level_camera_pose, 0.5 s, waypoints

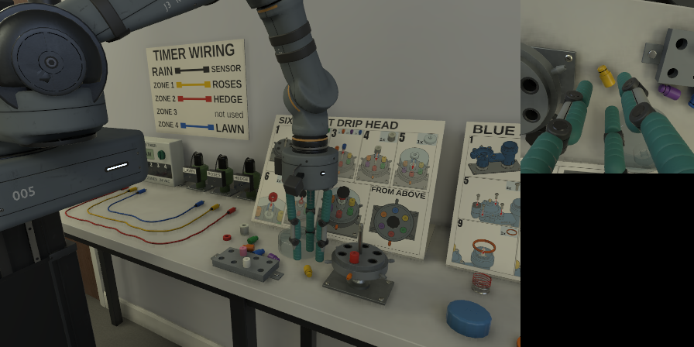R 81 339 612, -1 100 -1, -95 -1 -31, 33. Base. Camera 388, -1 28 96, 100 4 0
R520585403499600499405499469033 B500500500

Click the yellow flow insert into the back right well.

R520585404499600499415499447033
